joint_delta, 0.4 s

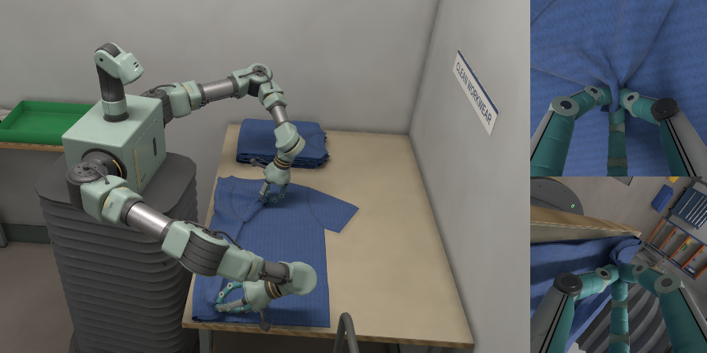R joints 88 23 -126 63 -104 141 -31, 402 -253 837, -83 -13 -54, -53 -8 84, 2, tips 0 -8 147, 7 5 147, -8 6 146. L joints 99 45 -118 105 131 -88 18, 416 244 833, -27 -4 -96, -48 87 9, 4, tips 0 6 147, 10 -8 147, -8 -7 147. Torso joints 318. Base. Camera 680 -1142 1936, -16 80 -58, 97 22 4

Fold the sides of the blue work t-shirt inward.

R501505506506500494507536t500480500i517509500m483509500 L501501499503496501503544t500527499i519491499m479491499 B500500500
